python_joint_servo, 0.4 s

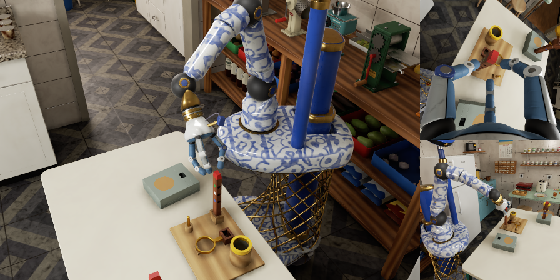R joints -39 13 5 109 54 52 -11, 287 443 197, -26 66 -71, 93 38 1, 43, tips 0 -29 146, 26 15 146, -25 15 146. Torso joints 517. Base. Camera 355 1331 995, -6 -79 -62, -100 8 0
arm.servo_j([-0.689, 0.224, 0.081, 1.910, 0.944, 0.912, -0.200])
arm.gripper.move(0.043)
arm.move_thumb(0.000, -0.029, 0.146)
arm.move_index(0.026, 0.015, 0.146)
arm.move_middle(-0.025, 0.015, 0.146)
torso.move(0.517)
base.move(0.000, 0.000, 0.000)

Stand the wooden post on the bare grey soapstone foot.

arm.servo_j([-0.721, 0.283, 0.111, 1.911, 0.981, 0.832, -0.221])
arm.gripper.move(0.036)
arm.move_thumb(0.000, -0.026, 0.146)
arm.move_index(0.023, 0.013, 0.146)
arm.move_middle(-0.022, 0.013, 0.146)
